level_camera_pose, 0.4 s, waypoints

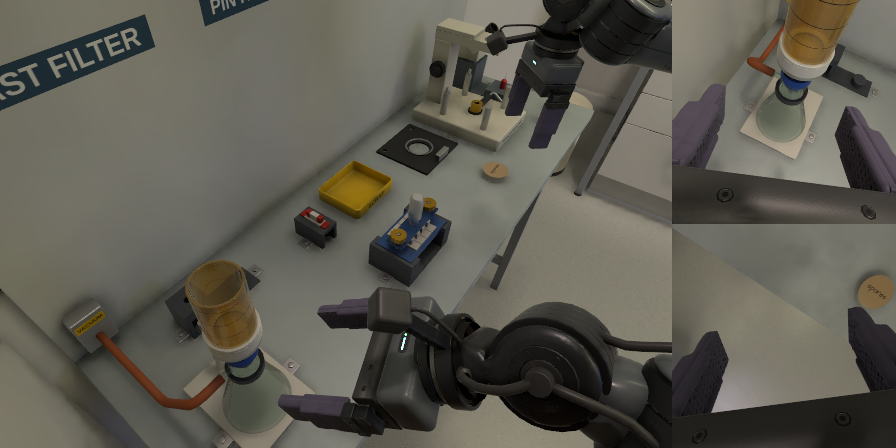R 318 412 623, -4 100 -4, -9 4 100, 94. L -23 385 189, -79 54 28, 33 0 94, 86. Base. Camera 1456, -1 72 69, 100 1 0
R579603406496600496491504600094 L494596297421554528533500594086 B500500500

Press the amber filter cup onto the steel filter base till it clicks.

L497596296420554525529500596086
